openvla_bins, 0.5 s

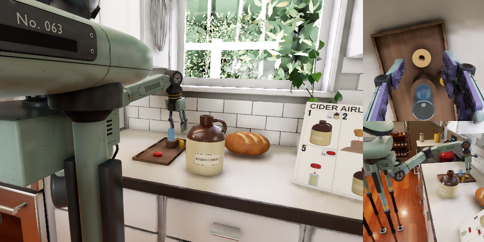R -18 28 1102, 9 92 38, 86 12 -49, 56. Base. Camera 338, 3 -98 -19

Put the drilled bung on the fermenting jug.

127 133 130 128 126 127 119 128 128 128
